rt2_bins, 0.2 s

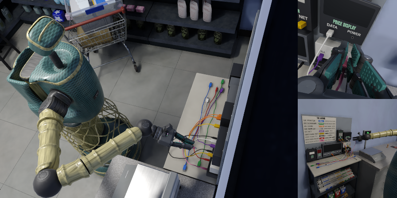R 867 -205 297, 95 4 -32, 4 -100 0, 10. Base. Camera 1036 -681 1503, -31 46 -83, 92 35 -15

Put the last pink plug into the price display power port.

0 136 123 123 127 128 123 255 128 128 128
